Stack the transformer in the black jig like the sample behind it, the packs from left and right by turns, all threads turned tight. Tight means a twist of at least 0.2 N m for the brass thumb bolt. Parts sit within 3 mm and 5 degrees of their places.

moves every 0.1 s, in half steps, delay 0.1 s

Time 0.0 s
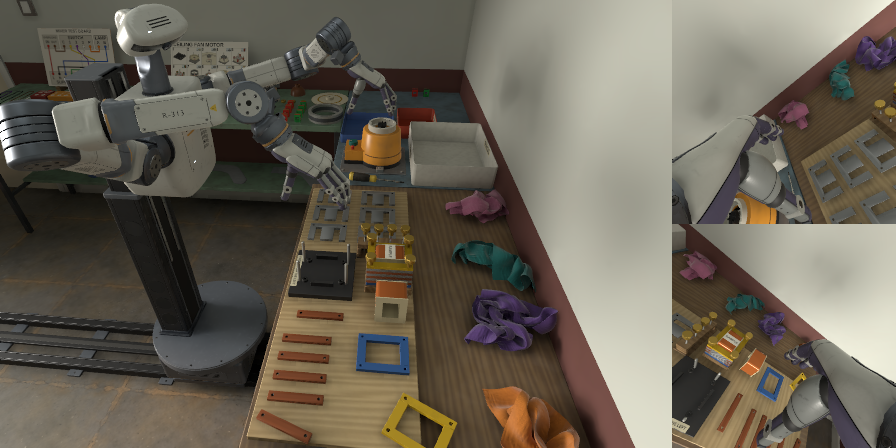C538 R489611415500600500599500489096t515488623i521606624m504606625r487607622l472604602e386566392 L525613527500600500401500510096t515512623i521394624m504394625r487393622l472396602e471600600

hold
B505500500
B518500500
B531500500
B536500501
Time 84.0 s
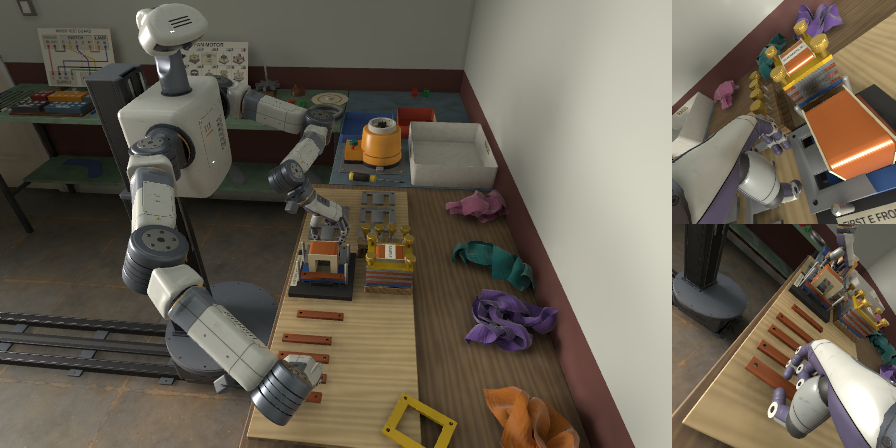C538 R478690356500600499511501599006t521532606i519562608m506545563r490543556l478542551e420619379 L494682468500600499400500498044t516483624i524424625m506424625r490460566l479461559e485635550

L500510491
L499504484
L497500483
L497500488t501500500
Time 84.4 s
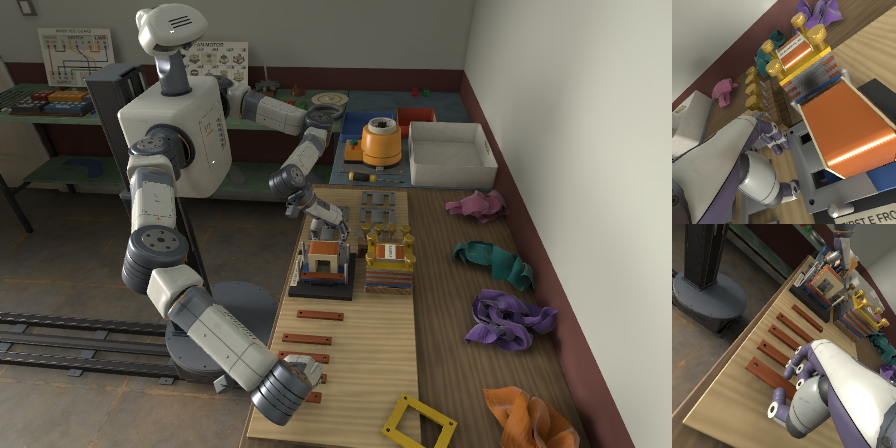C538 R478690355500600499511501599006t521532606i519562608m506545563r490543556l478542551e420619379 L494685468500600499400500498043t514482624i524424625m506424625r490460566l479461559e484637550

Rt500517490 L499500493
hold
hold
hold
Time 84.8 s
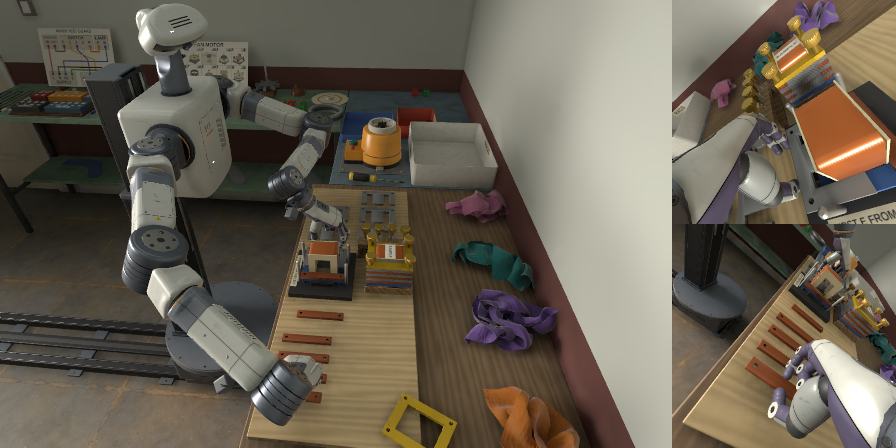C538 R478690355500600499511501599006t521532606i519562608m506545563r490543556l478542551e420619379 L494685466500600499400500498043t515482624i524424625m506424625r490460566l479461559e484637548

R505490528495500502500 L501492516t500499500
R510478560488498503500 L502486534i500501500
R515466593481498502500 L505488557501502498500e516490551
R517458611479498503500 L504498574e517492569
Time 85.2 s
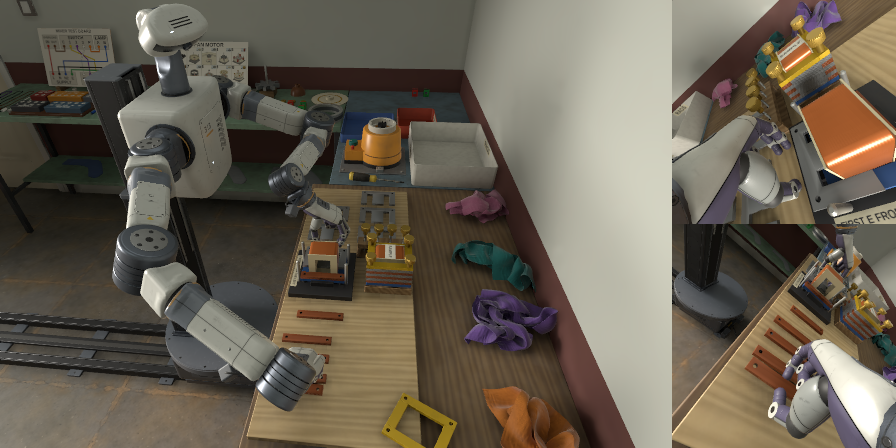C538 R480688363499600494510506599006t521532606i519562608m506545563r490543555l478542551e412615377 L494683470500600499400500498042t515482624i524425625m506424625r490460566l479461559e486636554

R519458623476498504500 L504504592501502498500e515498588
R520458625476498504500 L504506603501504498500e509502601
R518460625476498504500 L503508609e503500609
R520458625476498504500 L503506609501504498500e497496613
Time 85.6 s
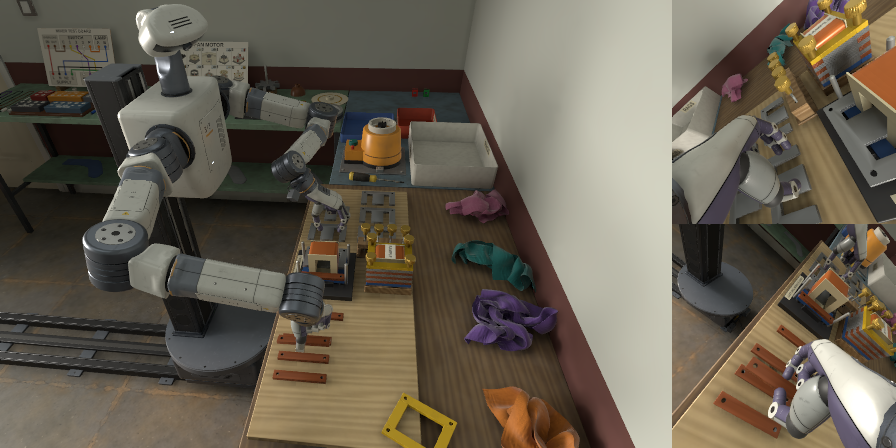C538 R483680384496598478508522597006t521532606i519562608m506545563r490543555l478542551e407613376 L495683487502600500400502500042t515481624i524425625m506424625r490460566l479461559e488636568

R520458625476498504500e545470512 L502506606501504498500e490492610
R518460625476498504500t499517490e562466517 L503506598
R519460623476498504500e574462525 L503504580501502498500
R518462625476498504500e585458535 L502504563
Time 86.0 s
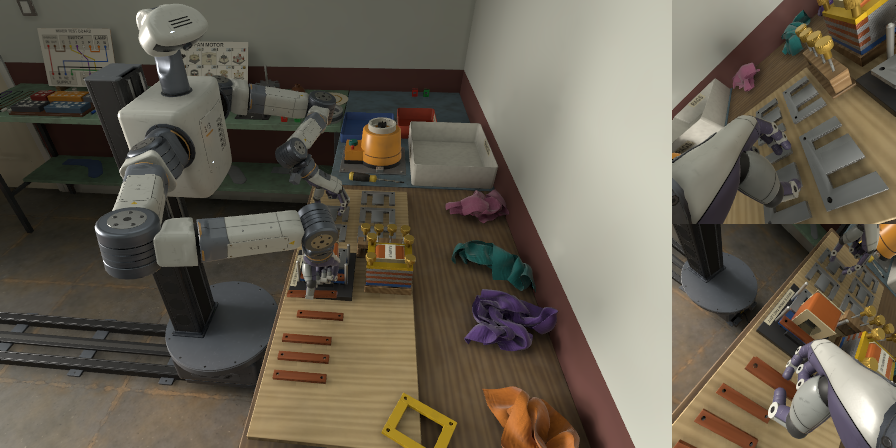C538 R487670412494591459505541591006t521532606i519562608m506545563r490543555l478542551e420605379 L495685511503600500400503503042t515481624i524425625m506424625r490460566l479461559e484634595

R519464623476498504500e597454548 L499502535
R520466625476498504500e605448563 L501500512
R521480628476498504500e611452579
R520496625476498504500e610462592
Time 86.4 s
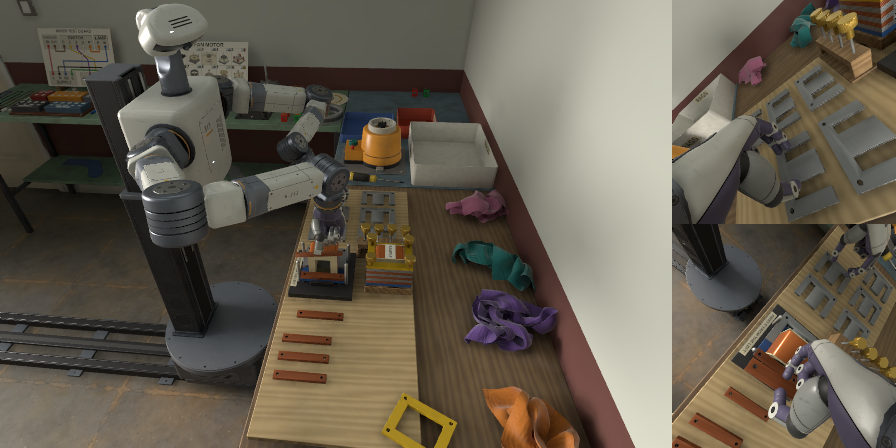C538 R490664434493583445503555583006t521533606i519562608m506545563r490543555l478542551e436597388 L495685517504600500400504504042t515481624i524425625m506424625r490460566l479461559e483634600

R516522615477498503500e603480597 L500500500
R515542601479498502500e590494596
R511562567486500502500
R506570536493500501500
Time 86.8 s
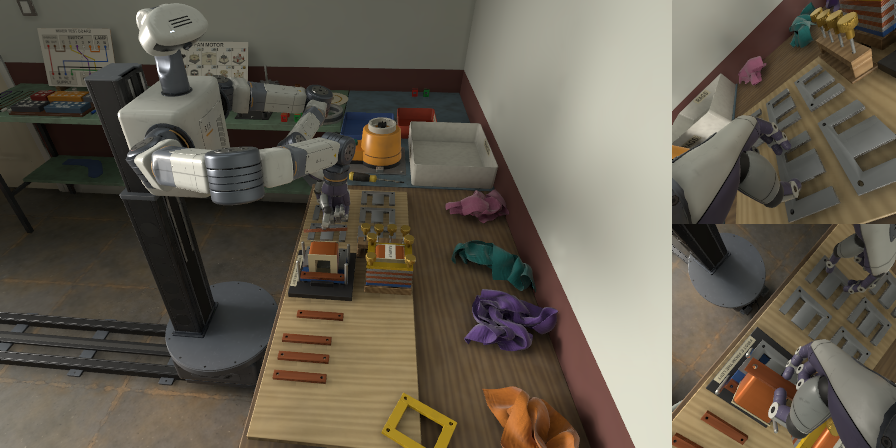C538 R493666457492572431500569573006t521533606i519562608m506545563r490543555l478542551e457592408 L495685517504600500400504503042t515481624i524425625m506424625r490460566l479461559e483634600

R501564507
R498548495
R499524493
R499508497
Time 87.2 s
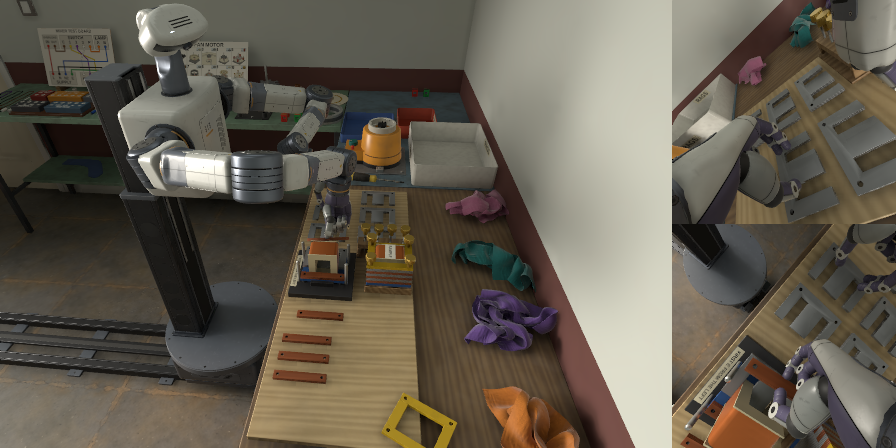C538 R494679461492570429500571570006t521533606i519562608m506545563r490543555l478542551e463598414 L495685517504600500400504504042t515481624i524425625m506424625r490460566l479461559e483634600

Rt498517490
hold
hold
R496506498499500497500
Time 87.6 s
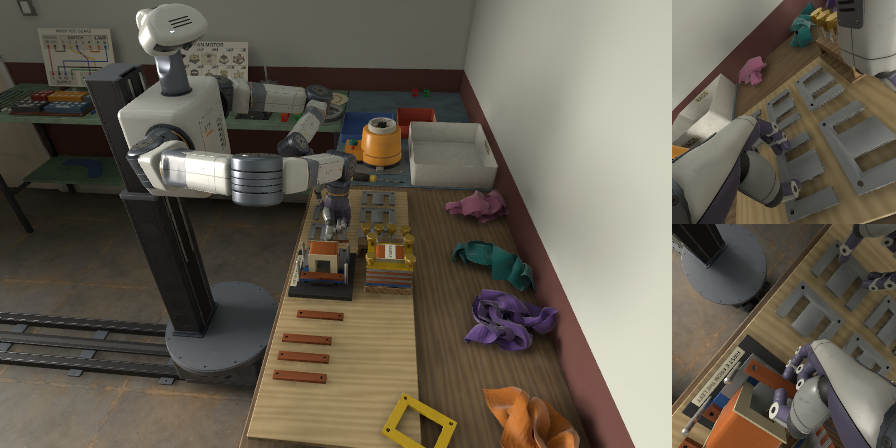C538 R494680461492570429500571570006t519533606i518562608m506545563r490543555l478542551e463599413 L495685517504600500400504503042t515481624i524425625m506424625r490460566l479461559e483634600

R495514498495502496500
R495516498
R498510499
R500506500
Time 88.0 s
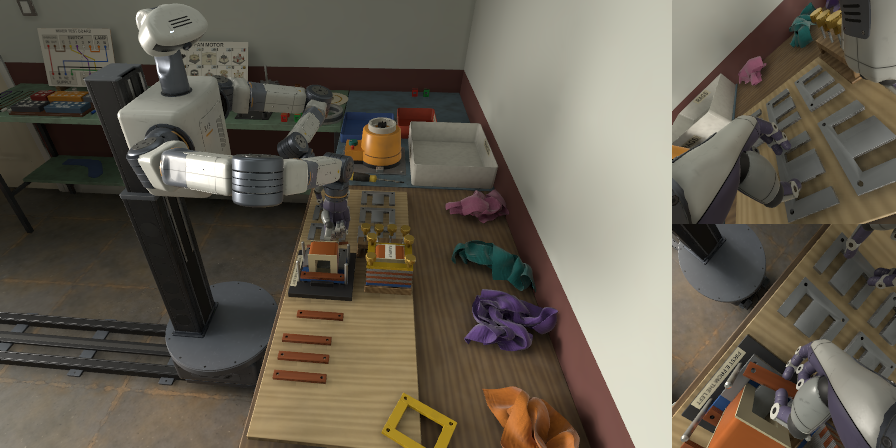C538 R493683460492569428502573569006t519533606i518562608m506545563r490543555l478542551e463600413 L495685517504600500400504503042t515481624i524425625m506424625r490460566l479461559e483634600

R500506500t500513493i502486491
Rt500505498i501495498
Rt500499500i500501500
R501500503t501497501i501504500
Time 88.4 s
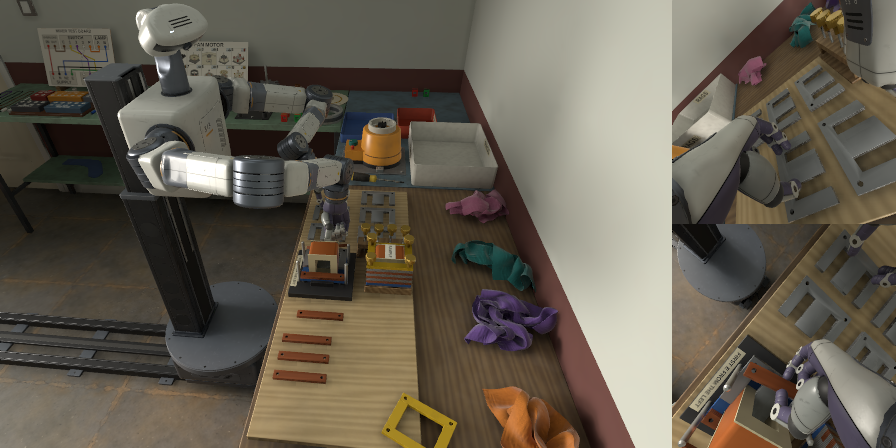C538 R493684460492569428502573569006t518532606i518562608m506545563r490543555l478542551e463600413 L495685517504600500400504503042t515481624i524425625m506424625r490460566l479461559e483634600

Rt500494501i500506500
Rt499493501i499507500m500499505r500499504l500499504
Rt499495500i499504500m500499506l500499503
Rt499497499m500500506r500498507l501498506
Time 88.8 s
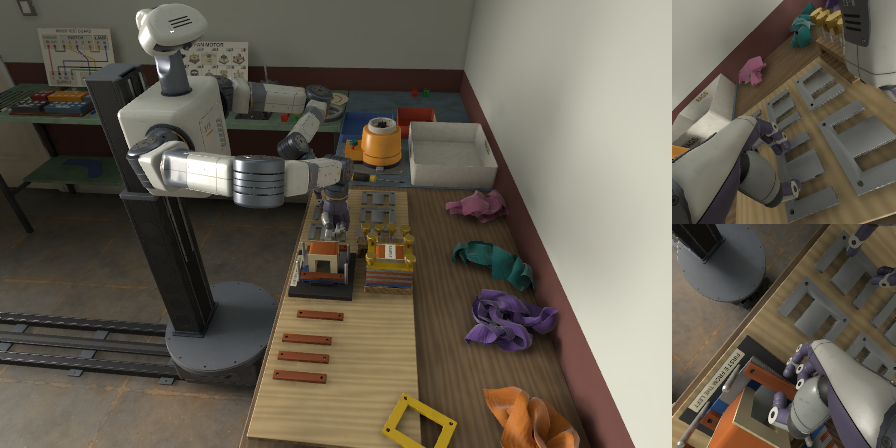C538 R493684461492569428502572569014t518527607i518568608m506545564r490542556l478541551e463600414 L495685517504600500400504503042t515481624i524425625m506424625r490460566l479461559e483634600

Rm500500506r500499503l500499503
Rm500500505
R499500502m500499504r500500502l500500502
Rr500500503
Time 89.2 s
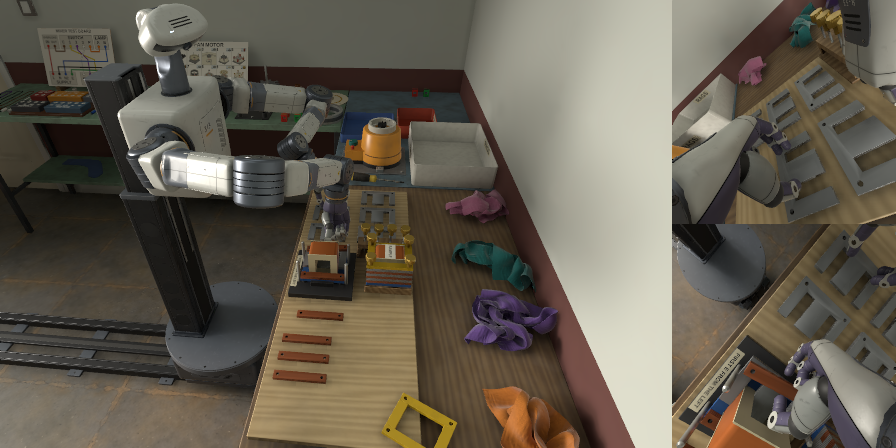C538 R493684461492569428502572569017t517525606i518569608m506544572r490541562l478540556e463600414 L495685517504600500400504503042t515481624i524425625m506424625r490460566l479461559e483634600

R500500504m500500501
Rr500500502l501500502
Rr500500502
hold
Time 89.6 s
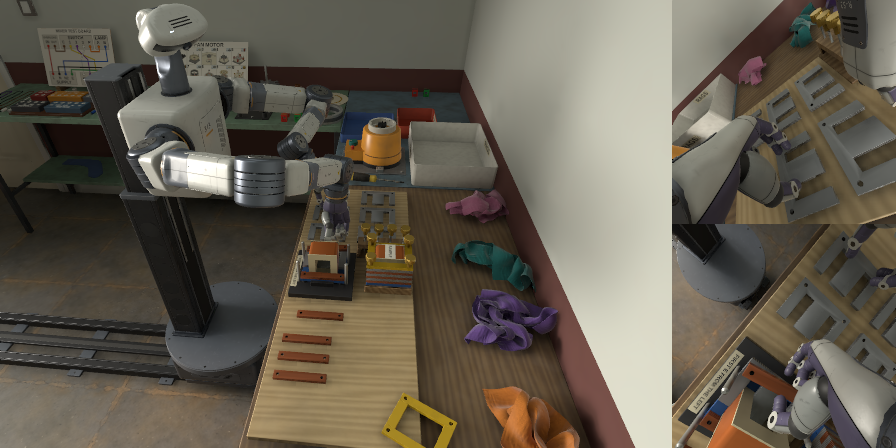C538 R493684461493569428502572569017t517524606i518569608m506544574r490541565l478539558e464600414 L495685517504600500400504503042t515481624i524425625m506424625r490460566l479461559e483634600

hold
R500500513515502496500e491498487
R501500527529504494500
R502498534541506492500
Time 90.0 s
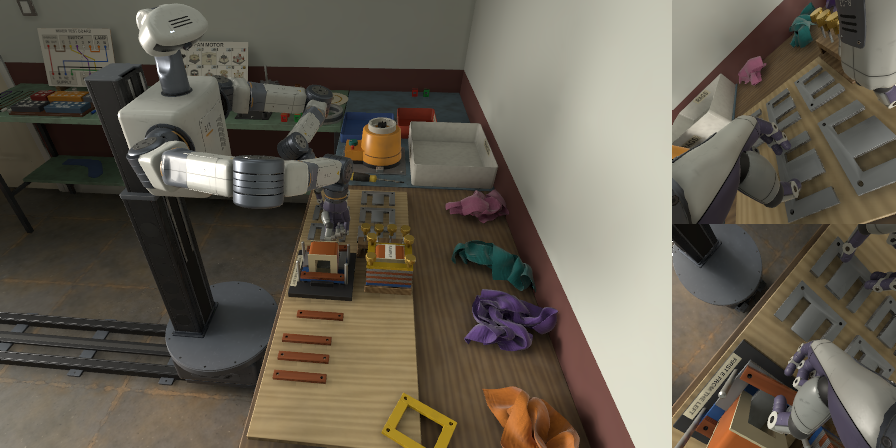C538 R494684464493576435505565576017t517524606i518569608m506544574r490541566l479539559e462601411 L495685517504600500400504503042t515481624i524425625m506424625r490460566l479461559e483634600

R501502536544506491500
R505510537545504492500
R505520537545502492500
R505528528537502495500
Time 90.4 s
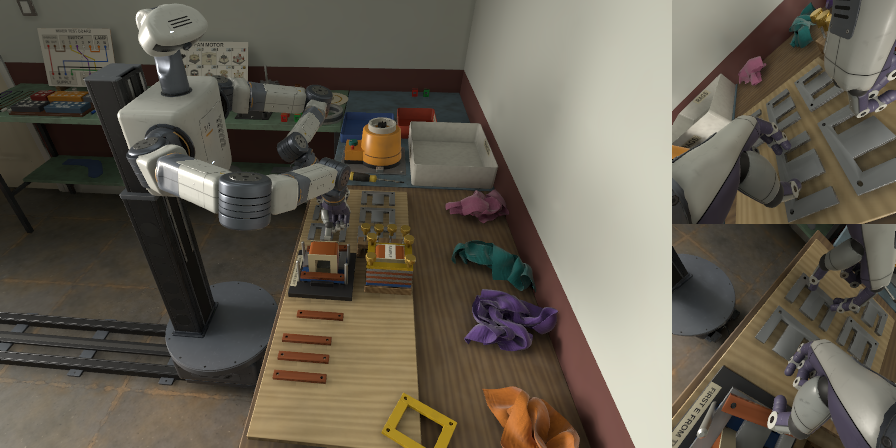C538 R494687473496592462510538592017t517524606i518569608m506544574r490541566l479539559e456608403 L495685517504600500400504504042t515481624i524425625m506424625r490460566l479461559e483634600

R501530518528502497500
R500526504e492518490
R500518491505500498500
R498508481
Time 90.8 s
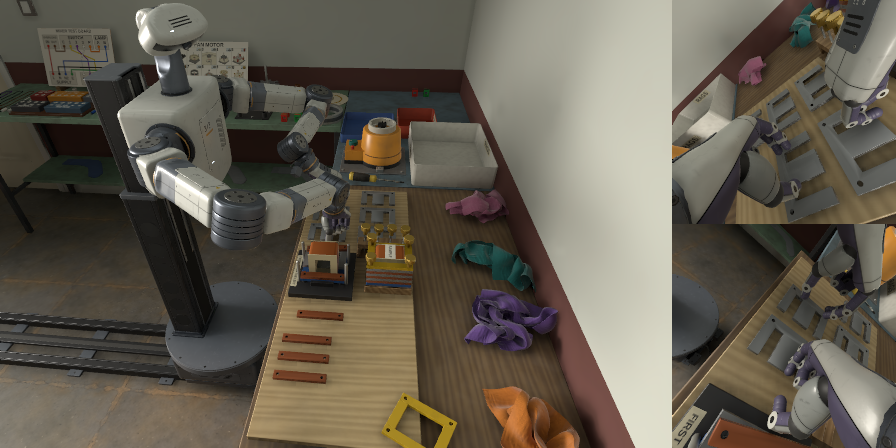C538 R494691476497596474511526596017t517524606i518569608m506544574r490541566l479539559e454613400 L495685517504600500400504503042t515481624i524425625m506424625r490460566l479461559e483634600

R496504476
R496500474
R496500474
R498500479
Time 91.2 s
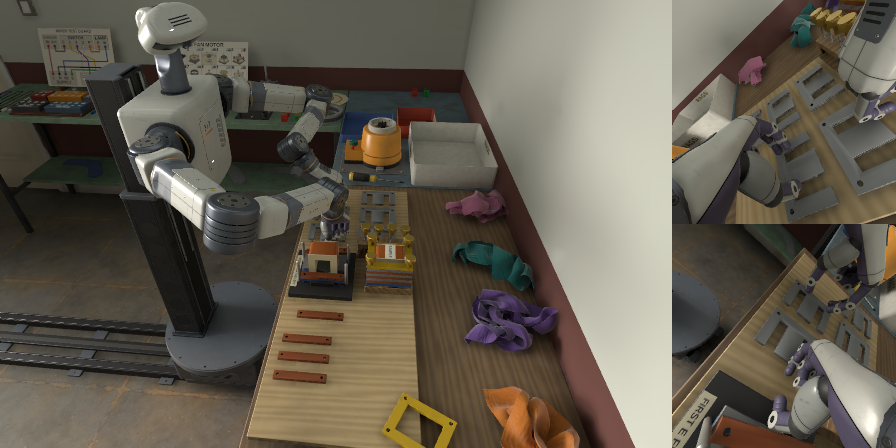C538 R494692470497597474511526596016t517525606i518569608m506544574r490541566l479539559e450613396 L495685517504600500400504503042t515481624i524425625m506424625r490460566l479461559e483633600

R498500486
R500502491
Rt499498501
Rt499498501
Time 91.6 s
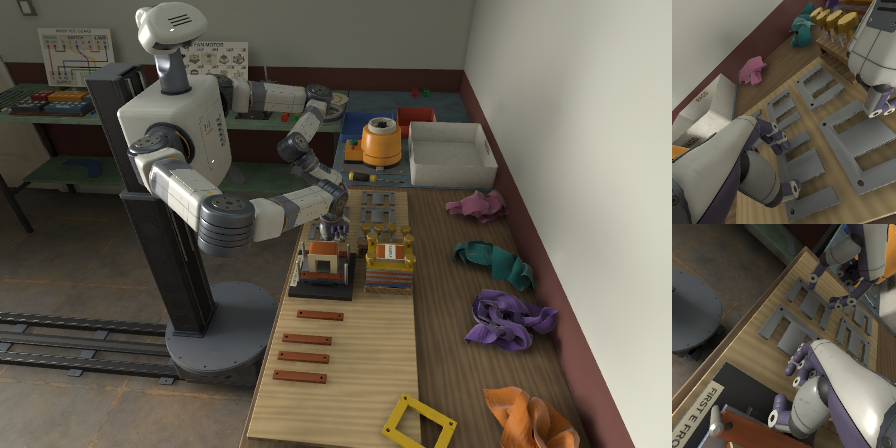C538 R494692469498597474511526596015t517526606i518569608m506544574r490541566l479539559e449613395 L495685517504600500400504503042t515481624i524425625m506424625r490460566l479461559e483633600

hold
R500498500t499497500
R502490510
R503474517
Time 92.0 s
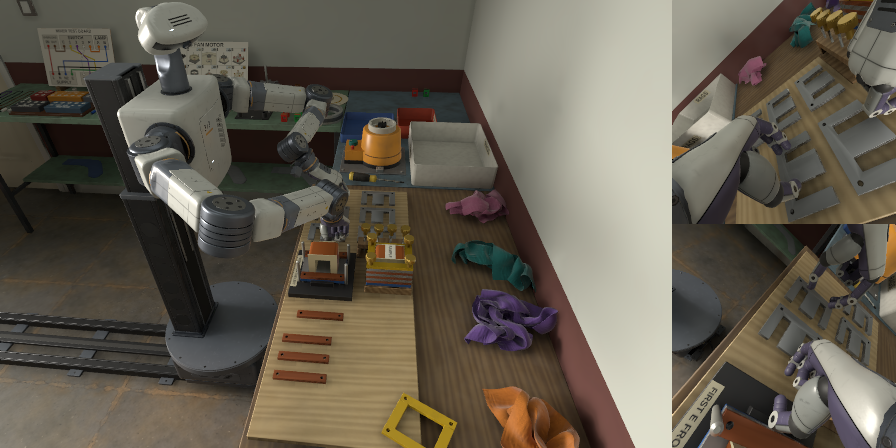C538 R494692469497597474511526596016t517525606i518569608m506544574r490541566l479539559e449613395 L495685517504600500400504503042t515481624i524425625m506424625r490460566l479461559e483633600

R499448506t500499500
R498422486502500501500t501501500e477466483
R493402462504500500500e460460473
R492396446e446464464
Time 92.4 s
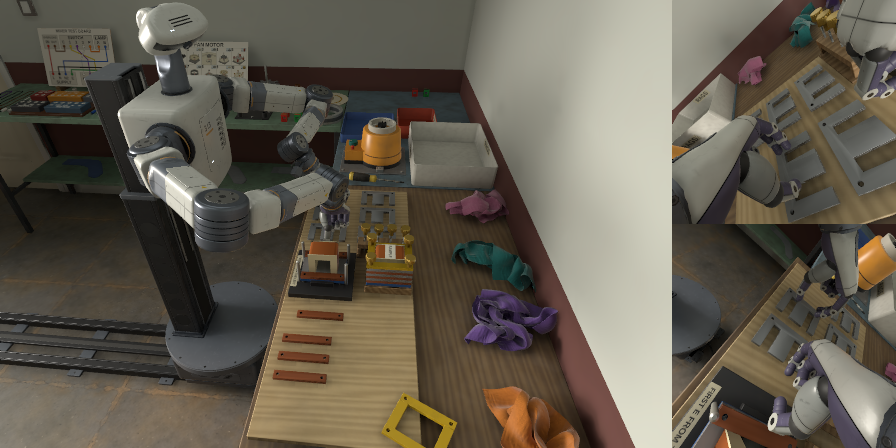C538 R493677467497597475511525596017t517524606i518569608m506544574r490541566l479539559e446607393 L495685517504600500400504504042t515481624i524425625m506424625r490460566l479461559e483634600

R488414420506498501500e429482454
R486450401506498501500e420498453
R483478382509500500500
R483496374509500500500
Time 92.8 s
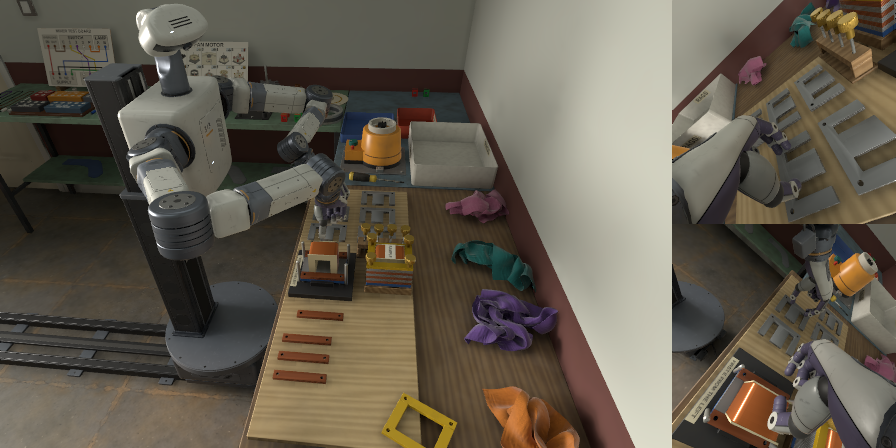C538 R491665451498598479510521597017t517524606i518569608m506544574r490541566l479539559e434605385 L495685517504600500400504504042t515481624i524425625m506424625r490460566l479461559e483634600

R482510371509500500500
R483520374508500502500
R483532378508500502500
R482544380507500499500e446512488
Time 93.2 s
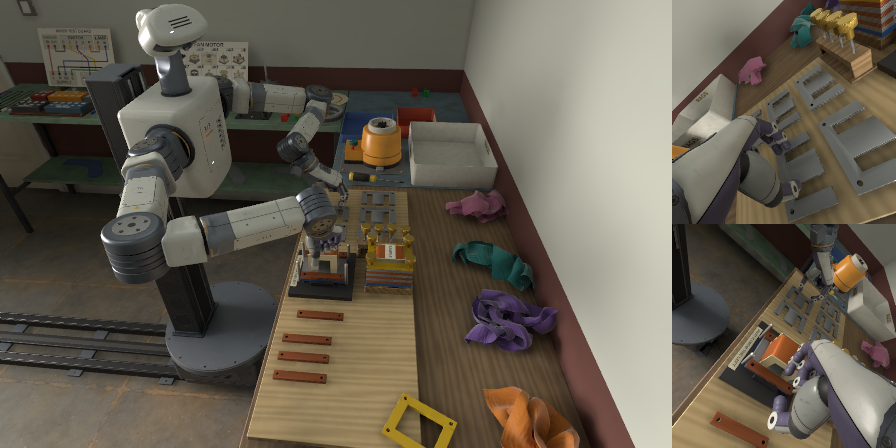C538 R487668422498599487510513599017t517524606i518569608m506544574r490541566l479539559e413612377 L495685517504600500400504504042t515481624i524425625m506424625r490460566l479461559e483634600

R482550380507500499500
R483550378507500499500
R482550380507500499500
R484548381507500499500
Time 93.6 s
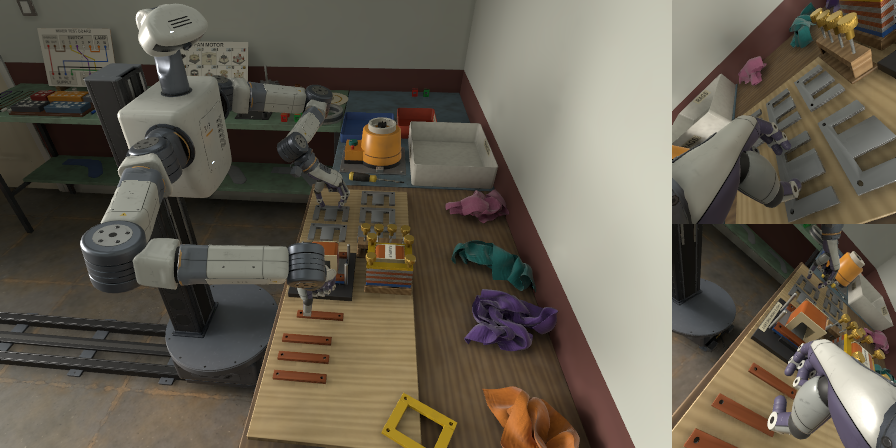C538 R484677400499600493510508599017t517524606i518569608m506544574r490541566l479539559e407614376 L495685517504600500400504503042t515481624i524425625m506424625r490460566l479461559e483634600

R484548381507500499500
R483548387507498499500
R486542401506498501500
R490530425504500500500
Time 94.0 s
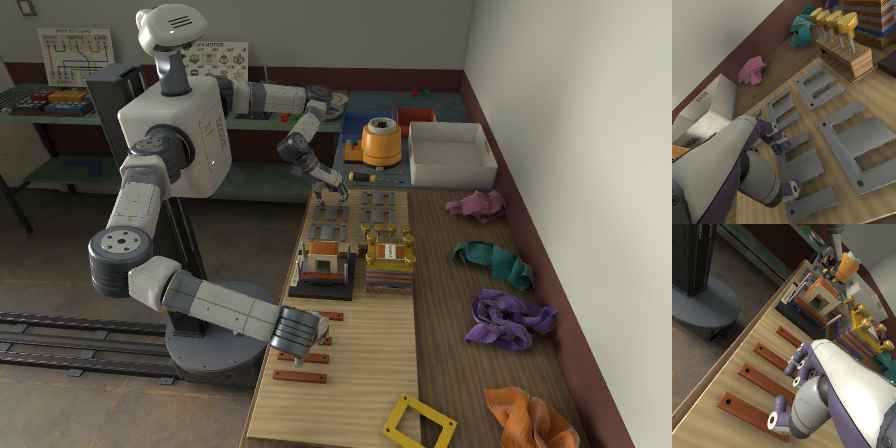C538 R481687376500600499510501599017t517524606i518569608m506544574r490541566l479539559e408617376 L495685517504600500400504503042t515481624i524425625m506424625r490460566l479461559e483634600

R496516461
R498506486
hold
hold
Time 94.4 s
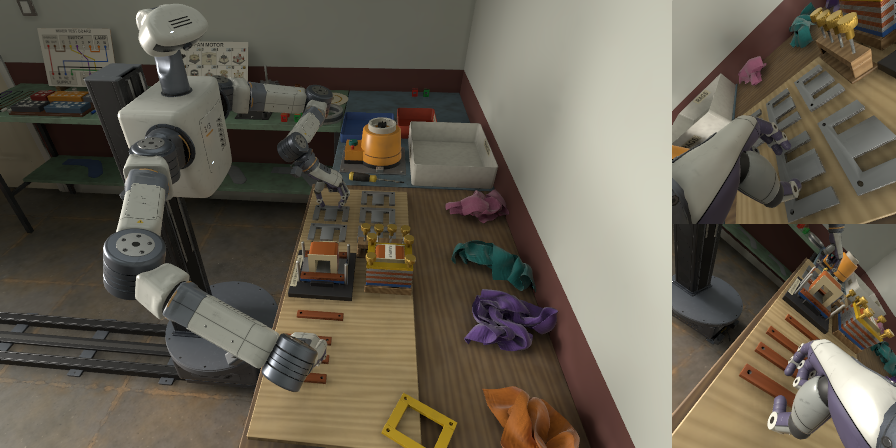C538 R480690369500600500510500599017t517524606i518569608m506544574r490541566l479539559e412619377 L495685517504600500400504503042t515481624i524425625m506424625r490460566l479461559e483634600

R500512500e504498500 L500514500
R501524498e507500503 L502526501
R501526498e512502503 L502530501
R501522498 L500524500
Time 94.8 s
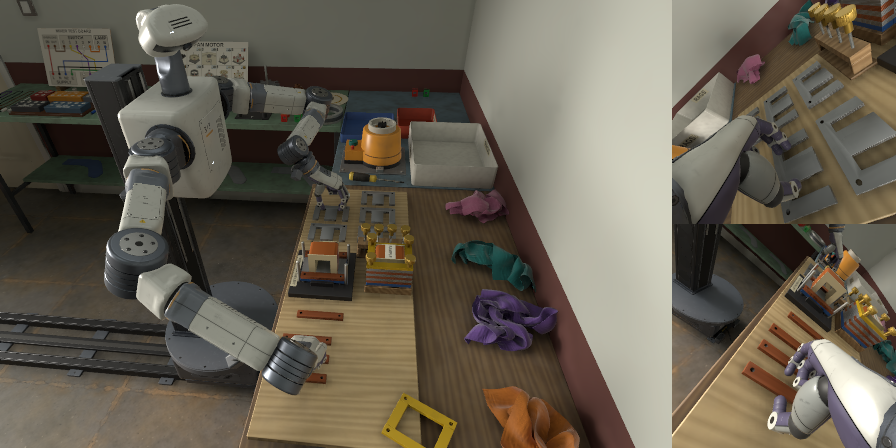C538 R480693369500600500511500599017t517524606i518569608m506544574r490541566l479539559e413619377 L495688517504600500400504503042t515481624i524425625m506424625r490460566l479461559e483635600

R500514496 L500518500500502500500
R499508493 L500512500
R498506495498500499500 L500506500
R499508497
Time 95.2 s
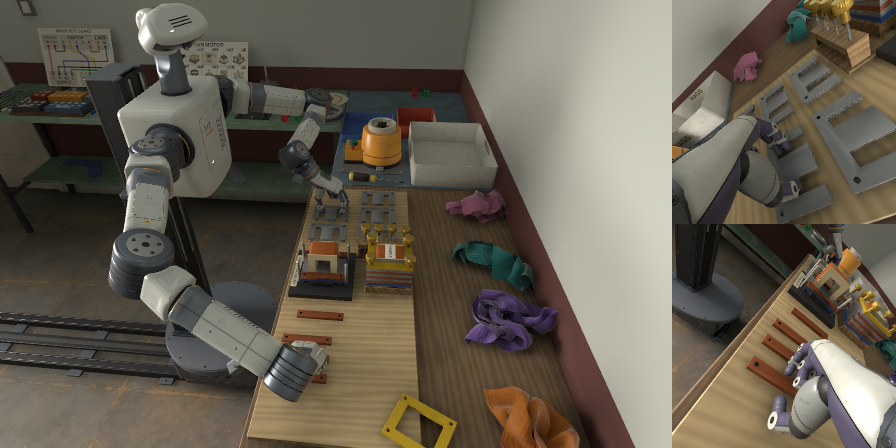C538 R480696368500600500511500599017t517524606i518569608m506544574r490541566l479539559e415620377 L495692517503600500400503504042t515481624i524425625m506424625r490460566l479461559e482637600

hold
L500500500
Ri499500500
hold
Rt500505500i500495500 Lt500496500i500505500m500504500
hold
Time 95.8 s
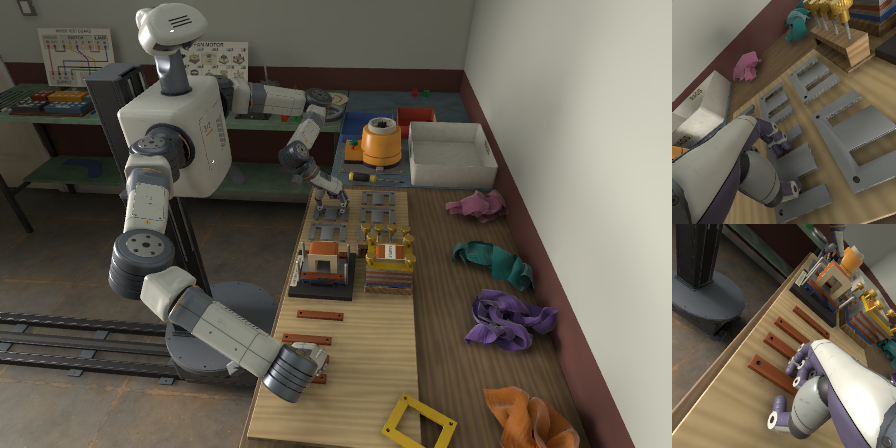C538 R480697367500600499511501599017t517524606i517569608m506544574r490541566l479539559e415620377 L495692517504600500400504504042t515481624i524425625m506425625r490460566l479461559e482637600

Ri501495500 Lt500496500i500505500m500504500
R500502500t500502500i500501499 Lt500501500i500505500m500504500
Li500505500m500504500
Rt500502500 L502502501t500499500i500501500m500499500
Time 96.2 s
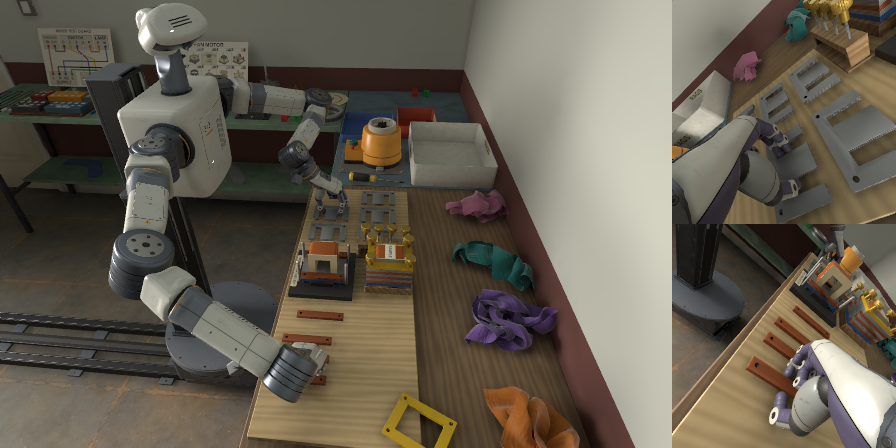C538 R480697368500600499511501599010t517529607i518566608m506544574r490541566l479539559e415620377 L495692517504600500400504504036t515480625i524431625m506429625r490460566l479461559e482637600

Rt501503500 L500506500t501484497i499505498m500504498r500500499l500500499
Rt500503500 Lt503470492i498511497m500510496r500500497l500500497
Rt500503500 L500506500t504461486i498516495m499516494l501500497
Lt504464487i498517495m499516494r500500497
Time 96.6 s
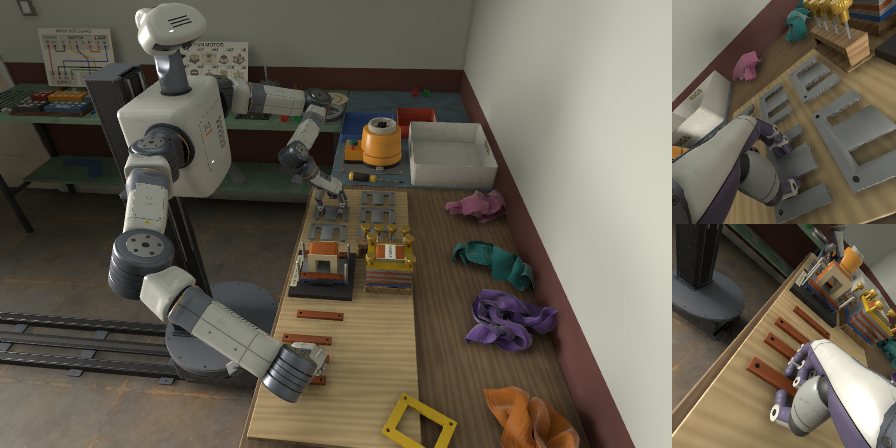C538 R480697368500600499511501599008t518532607i517568607m506544574r490541566l479539559e415620377 L495692517504600500400504504032t515478624i523431625m506431624r490460564l479461558e482637600

Li498518494m499516494r500500497l501499498
Lt504472491i499512497m500512496l500500498
Rt500499499i500498500 L501510503t504474490m500513495r500500497l500500498
Rt501505496i501492497m500500498r500500498l500500498 L499508502t504473490i499512496r500500497l500500498
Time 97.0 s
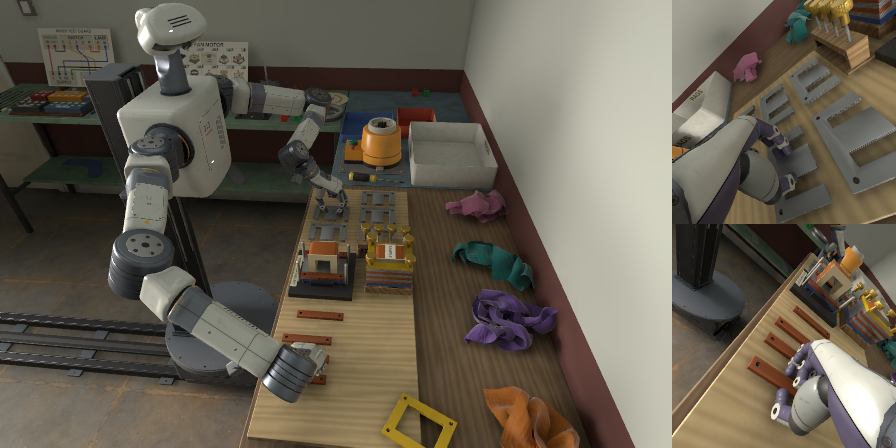C538 R480697368500600499511501599007t517534607i517568607m506544574r490541566l479539559e415620377 L495691517504600500400504504023t514471623i523436624m506432624r490460561l479460555e482637600

Rt502512493i503485494m500500497r500500497 L499506502
Rt502517491i503482491m500500497l500500497 Lt504472488i498513495m499515494r500499498l500499498
R500502500i503484491m500500497r500500497 Lt504471488r500499498
R500504500t502517491i504483491m500500497r500500497l501501498
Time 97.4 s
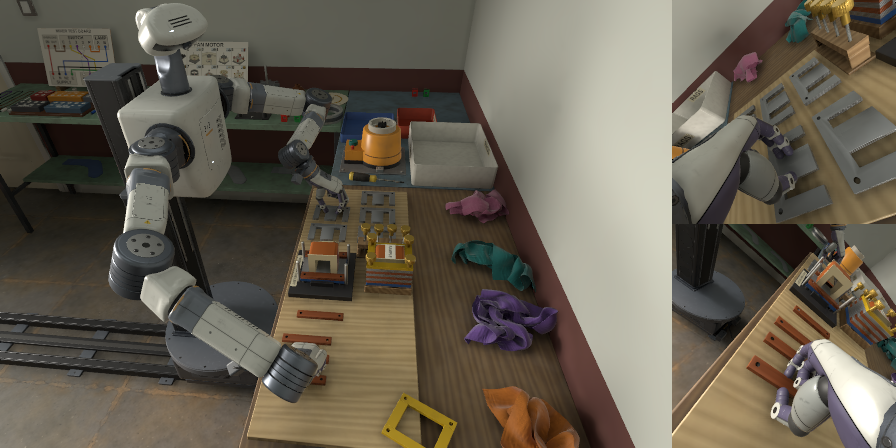C538 R480697368500600499511501599005t518534605i517564607m506544571r490541563l479540557e415620377 L495691517504600500400504504022t514471623i524436624m507432624r490460558l479460553e482637600

R500506500t502517490m500500497l501501498
Rt501517490i502482490m500500497r499500497l501501498 Lr499499499l500499499
Rt501518490m500500497l500500498
R501506498t504517490m500500497r500500497l500500498
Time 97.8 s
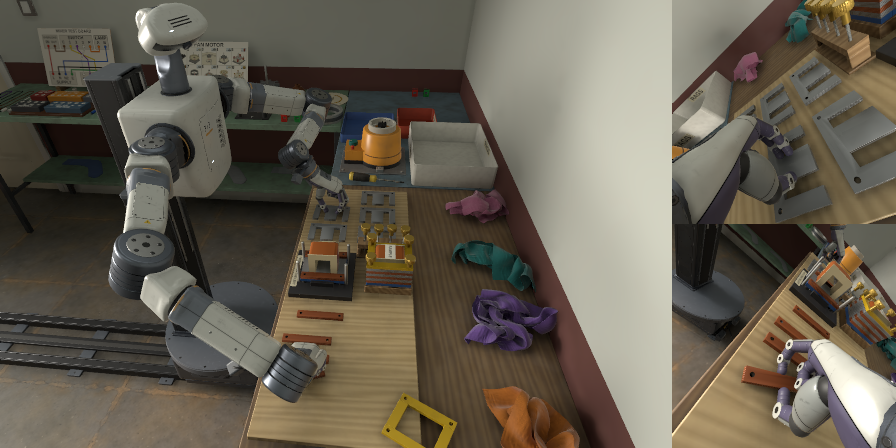C538 R479697368500600499511501599003t515536605i526563608m506544567r490541560l479541554e415620377 L495691517504600500400504504022t514471623i523436624m506432625r490459557l478459551e482637600

Lr500499499
Rt507517490i496482489m500501497r500501498l500500498
hold
hold
